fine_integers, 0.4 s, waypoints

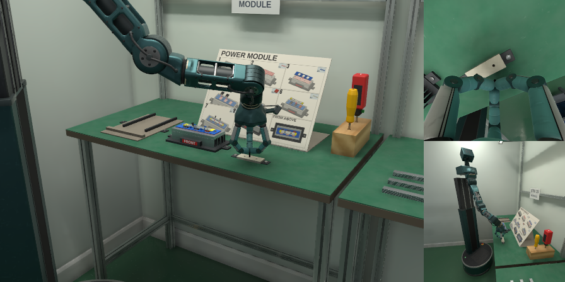R 541 -55 831, -1 0 -100, -30 -95 0, 3, tips 0 -9 136, 9 5 136, -9 5 137. Base. Camera 159 -1182 1303, 22 91 -34, 97 -24 -1
54107,-5506,83118,-31034,4748,85,325,0,-856,13640,907,523,13632,-931,538,13686,0,0,0

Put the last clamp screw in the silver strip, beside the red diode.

54073,-5421,84606,-31036,4749,98,0,0,-629,13470,587,312,13350,-526,335,13380,2,0,2
